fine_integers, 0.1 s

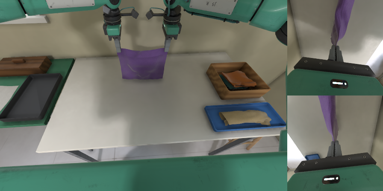R 666 -143 238, -1 1 -100, 100 1 -1, 2. L 669 91 240, 0 -1 -100, -100 -2 0, 3. Head -3 53. Camera 131 -4 572, 60 -3 -80, -5 -100 0
66587,-14316,23752,-22057,-22217,-14,243,66919,9141,23951,22364,-22001,109,251,-496,9227

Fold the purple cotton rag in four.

66792,-14442,25662,-22066,-22220,-7,117,67137,9208,25867,22264,-22095,96,5,-488,9227
